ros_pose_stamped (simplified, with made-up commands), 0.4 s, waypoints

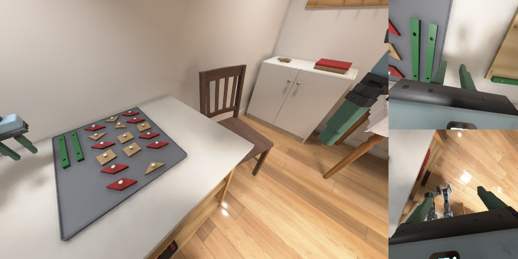R 385 -276 275, 0 0 -100, 0 -100 0, 110. L 501 567 81, 0 0 -100, -69 72 0, 31. Base. Head 0 41. Camera 232 1 422, 75 1 -66, 1 -100 0
right_pose: {position: {x: 0.3854, y: -0.2764, z: 0.2754}, orientation: {x: 1.000, y: 0.000, z: 0.000, w: 0.000}}
right_gripper: {position: 0.1100}
left_pose: {position: {x: 0.5005, y: 0.5673, z: 0.0812}, orientation: {x: 0.373, y: -0.928, z: 0.001, w: 0.001}}
left_gripper: {position: 0.0308}
base: {forward: 0.0000, left: 0.0000, turn_left: 0.000}
head: {pan: 0.009, tilt: 0.718}

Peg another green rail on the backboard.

right_pose: {position: {x: 0.3853, y: -0.2762, z: 0.2753}, orientation: {x: 1.000, y: 0.000, z: 0.000, w: 0.000}}
left_pose: {position: {x: 0.5865, y: 0.5123, z: 0.0584}, orientation: {x: 0.362, y: -0.932, z: 0.002, w: 0.000}}
base: {forward: 0.0000, left: -0.0001, turn_left: 0.000}
